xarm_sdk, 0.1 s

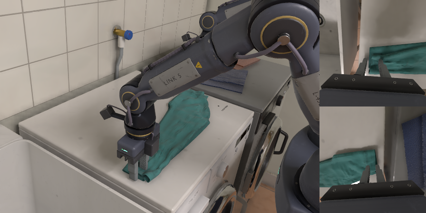R 559 -200 67, 0 9 -100, 0 -100 -9, 16. L 478 321 18, 1 -9 -100, 0 -100 9, 34. Base. Camera 174 824 525, 41 -78 -48, -86 -51 10
right.set_servo_cartesian([558.7, -200.4, 66.5, -174.9, -0.2, -0.1])
right.set_gripper_position(127)
left.set_servo_cartesian([478.0, 321.1, 17.5, 174.6, -0.4, 0.1])
left.set_gripper_position(260)
base.move(0.0, 0.0, 0.0)

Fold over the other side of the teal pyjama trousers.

left.set_servo_cartesian([478.0, 321.0, 15.7, 174.6, -0.4, 0.1])
base.move(-0.1, 0.0, 0.0)
